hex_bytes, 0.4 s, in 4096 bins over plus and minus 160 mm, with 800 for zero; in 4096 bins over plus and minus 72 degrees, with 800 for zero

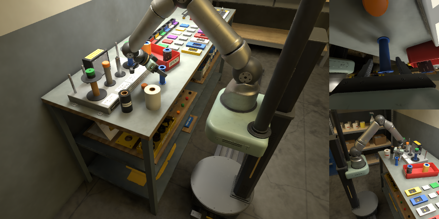R -23 610 990, 65 70 27, -38 0 92, 66. Base. Camera 1546, -1 67 74, 100 1 0

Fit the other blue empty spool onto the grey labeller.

7ED7ED8068939648BC657800800800
